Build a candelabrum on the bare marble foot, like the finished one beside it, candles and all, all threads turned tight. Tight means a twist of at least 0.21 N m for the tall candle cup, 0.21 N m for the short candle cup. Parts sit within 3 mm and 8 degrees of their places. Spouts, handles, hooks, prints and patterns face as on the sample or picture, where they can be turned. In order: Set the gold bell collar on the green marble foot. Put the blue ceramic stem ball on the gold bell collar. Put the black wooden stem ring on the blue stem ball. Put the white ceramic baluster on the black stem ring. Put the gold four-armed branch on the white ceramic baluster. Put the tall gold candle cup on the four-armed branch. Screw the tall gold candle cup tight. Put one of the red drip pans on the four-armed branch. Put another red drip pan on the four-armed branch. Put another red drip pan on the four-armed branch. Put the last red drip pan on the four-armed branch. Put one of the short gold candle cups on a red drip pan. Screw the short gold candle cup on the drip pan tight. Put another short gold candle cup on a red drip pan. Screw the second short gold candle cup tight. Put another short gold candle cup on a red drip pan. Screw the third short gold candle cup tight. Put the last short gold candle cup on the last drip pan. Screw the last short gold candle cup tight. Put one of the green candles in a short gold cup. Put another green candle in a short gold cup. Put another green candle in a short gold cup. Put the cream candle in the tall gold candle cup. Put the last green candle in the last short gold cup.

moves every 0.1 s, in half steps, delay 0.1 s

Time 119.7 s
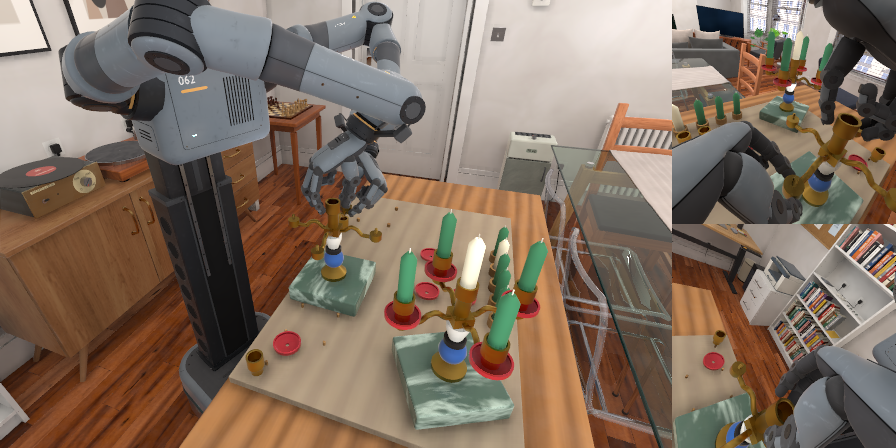C531 R493581405500600501407500464033t517522624i526572625m506572625r487540567e443505380 L501598428447573457428488569011t517475623i525440625m506455564r486457556e519513538

R502500499499394498500
R502500499500394500500e476454501
R499500498500396500500
R498498501500396500500
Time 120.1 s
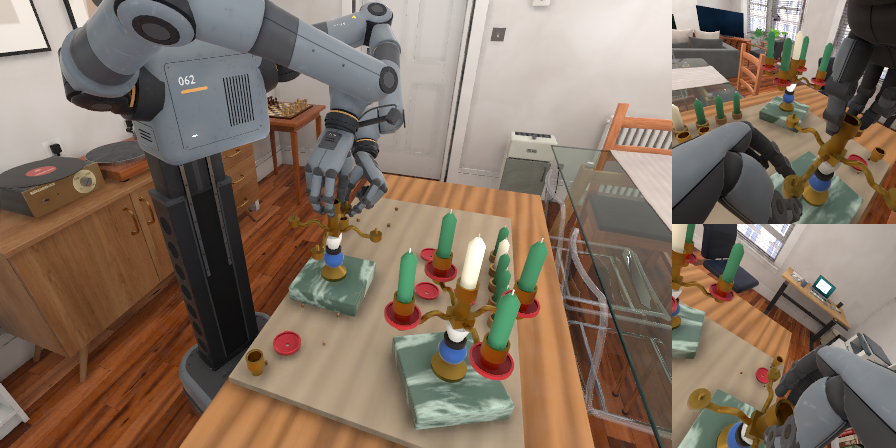C531 R493581405500600500461500408033t517522624i526572625m506572625r487540567e440496382 L501598428447573457428488569011t517475623i525440625m506455564r486457556e519513538

R498498501500396500500
R500500500500398500500e444468466
R500500500502398499500
R498500501502396499500
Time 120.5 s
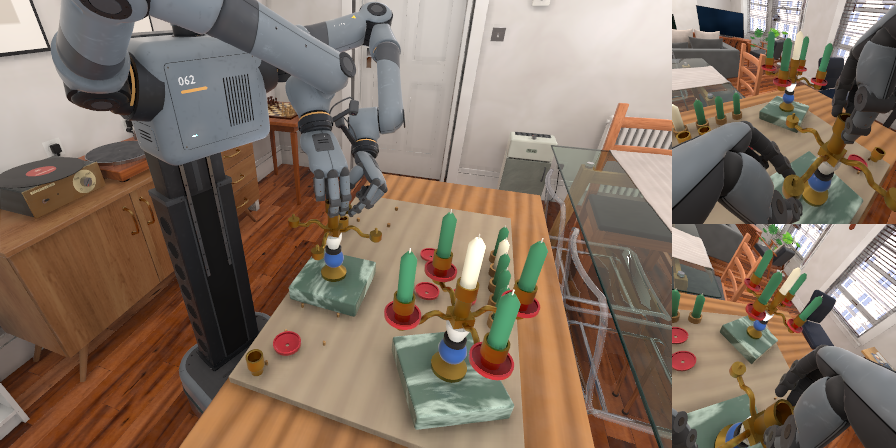C531 R493581405500600500538500408034t517521624i526572625m506572625r487540567e430489376 L501598428447573457428488569011t517475623i525440625m506455564r486457556e519513538

R498500501502396499500
R498500501502398499500e418508450
R498500501502406499500
R498500501501416502500e442518466
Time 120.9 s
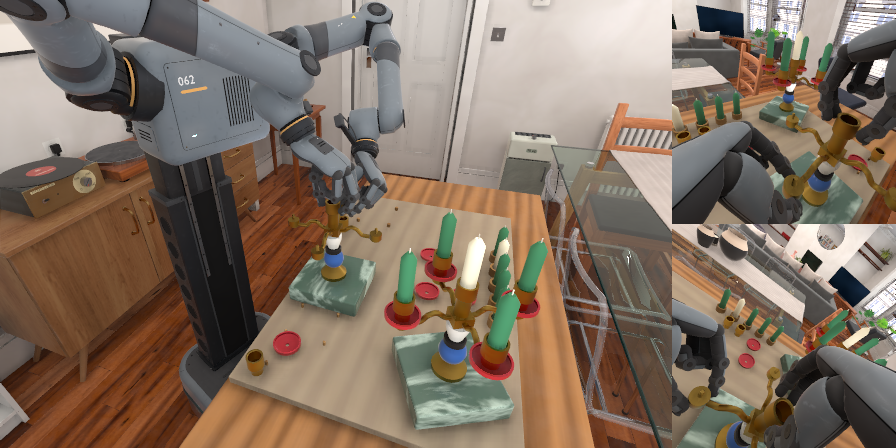C531 R493581406500600500592500462033t517521624i526572625m506572625r487540567e413488365 L501598428447573457428488569011t517475623i525440625m506455564r486457556e519513538

R501500497501436502500e460512480
R503500496502468499500
hold
hold
